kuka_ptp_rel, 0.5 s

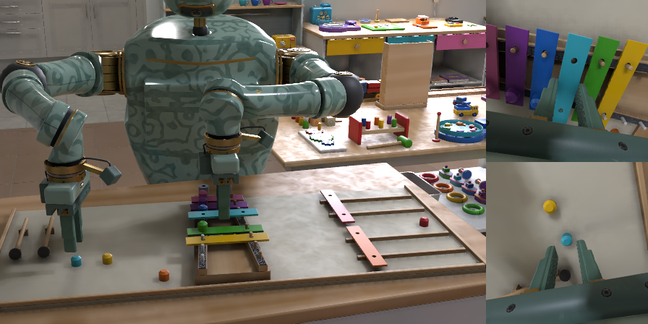R joints 113 27 -104 60 -110 104 -85, 653 -228 918, 0 1 -100, 100 -10 0, 28. L joints 107 14 -87 78 131 -116 17, 564 39 932, 0 0 -100, 100 7 0, 26. Torso joints 220. Base. Camera 1719 7 1456, -94 6 -35, 6 100 0

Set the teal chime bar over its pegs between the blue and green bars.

R: PTP_REL {A1 0.01, A2 0.04, A3 0.01, A4 0.07, A5 -0.01, A6 0.00, A7 0.03}
L: PTP_REL {A1 -1.52, A2 0.24, A3 0.08, A4 0.32, A5 -1.89, A6 1.25, A7 -0.68}
L: GRIP(13.7)
